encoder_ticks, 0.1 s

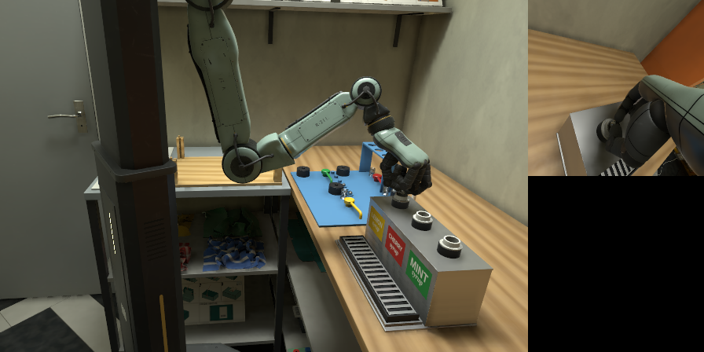R joints 32 5 122 -25 -98 35, 440 -311 169, 0 1 -100, 23 -97 -1, 0, tips 23 44 129, 24 71 130, 8 54 76, -13 51 67. Torso joints 771. Base. Camera -309 -800 533, 53 77 -37, 83 -56 3
2416,2107,3435,1767,928,2443,0,23,44,129,24,71,130,8,54,76,-13,51,67,771,0,0,2048

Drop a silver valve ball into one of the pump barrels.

2421,2104,3431,1765,938,2441,0,24,50,126,25,66,128,8,54,76,-13,51,67,771,0,0,2048
